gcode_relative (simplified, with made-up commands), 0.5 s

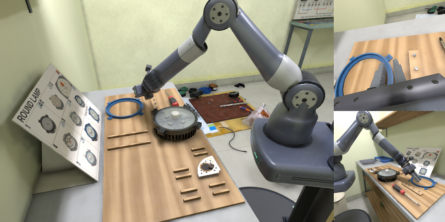R 665 -212 62, 46 -62 -63, -80 -60 0, 20. Camera 384 696 545, 15 -84 -52, -99 -16 -2

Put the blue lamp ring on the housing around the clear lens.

G91 G1 X1.6 Y2.7 Z-29.1 A0.0 B0.1 C0.5 S20.2
